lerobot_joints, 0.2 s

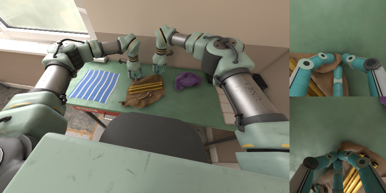R joints 94 -2 -107 48 -105 96 7, 614 11 785, 0 0 -100, -98 -22 0, 1, tips 0 -9 148, 9 4 149, -5 4 148. L joints 86 29 -93 83 -127 101 49, 575 165 756, 5 2 -100, 90 43 5, 18, tips 0 17 147, 14 -8 147, -15 -8 146. Torso joints 225. Base. Head 10 56. Camera 96 13 1249, 55 10 -83, 17 -99 0
{"right_j1.pos": 93.7, "right_j2.pos": -2.1, "right_j3.pos": -107.0, "right_j4.pos": 48.0, "right_j5.pos": -104.8, "right_j6.pos": 95.7, "right_j7.pos": 6.6, "right_grip.pos": 0, "right_thumb_x.pos": 0.0, "right_thumb_y.pos": -9.0, "right_thumb_z.pos": 148.1, "right_index_x.pos": 8.8, "right_index_y.pos": 3.9, "right_index_z.pos": 148.8, "right_middle_x.pos": -5.2, "right_middle_y.pos": 3.6, "right_middle_z.pos": 148.3, "left_j1.pos": 85.6, "left_j2.pos": 29.0, "left_j3.pos": -92.9, "left_j4.pos": 82.9, "left_j5.pos": -127.3, "left_j6.pos": 100.6, "left_j7.pos": 48.8, "left_grip.pos": 12, "left_thumb_x.pos": 0.0, "left_thumb_y.pos": 17.0, "left_thumb_z.pos": 146.8, "left_index_x.pos": 13.8, "left_index_y.pos": -8.1, "left_index_z.pos": 146.7, "left_middle_x.pos": -15.4, "left_middle_y.pos": -8.2, "left_middle_z.pos": 146.2, "t1.pos": 225.1, "forward.pos": 0.0, "left.pos": 0.0, "turn_left.pos": 0.0, "pan.pos": 9.9, "tilt.pos": 55.9}

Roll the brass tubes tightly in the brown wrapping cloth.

{"right_j1.pos": 93.7, "right_j2.pos": -2.1, "right_j3.pos": -107.0, "right_j4.pos": 47.8, "right_j5.pos": -104.8, "right_j6.pos": 95.7, "right_j7.pos": 6.5, "right_grip.pos": 36, "right_thumb_x.pos": 0.0, "right_thumb_y.pos": 24.8, "right_thumb_z.pos": 123.4, "right_index_x.pos": -31.4, "right_index_y.pos": -18.3, "right_index_z.pos": 109.2, "right_middle_x.pos": 33.8, "right_middle_y.pos": -19.2, "right_middle_z.pos": 108.3, "left_j1.pos": 85.5, "left_j2.pos": 29.2, "left_j3.pos": -93.0, "left_j4.pos": 83.7, "left_j5.pos": -127.5, "left_j6.pos": 100.6, "left_j7.pos": 49.3, "left_grip.pos": 6, "left_thumb_x.pos": 0.0, "left_thumb_y.pos": 12.0, "left_thumb_z.pos": 146.8, "left_index_x.pos": 8.8, "left_index_y.pos": -5.1, "left_index_z.pos": 146.7, "left_middle_x.pos": -11.4, "left_middle_y.pos": -6.2, "left_middle_z.pos": 147.2, "t1.pos": 225.0, "forward.pos": 0.0, "left.pos": 0.0, "turn_left.pos": 0.0, "pan.pos": 9.9, "tilt.pos": 55.9}
